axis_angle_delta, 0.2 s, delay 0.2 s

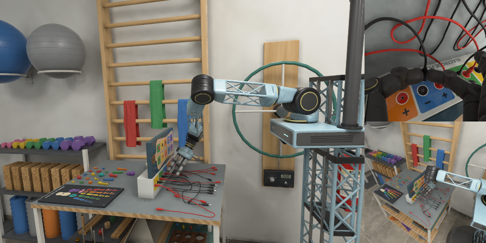R 736 -177 859, 47 36 -81, 3 91 42, 4, tips 0 -15 158, 30 92 177, 0 12 161, -30 92 178. Camera 542 1211 1394, 10 -98 -15, -99 -10 -4

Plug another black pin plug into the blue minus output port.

position: 1.6 -0.7 1.0; rotation: 0.37 0.05 0.93 1.3; gripper: 0.0; thumb: 0.0 0.8 -0.6; index: 0.0 0.1 0.0; middle: 0.0 -1.4 -0.8; ring: 0.0 0.1 0.0
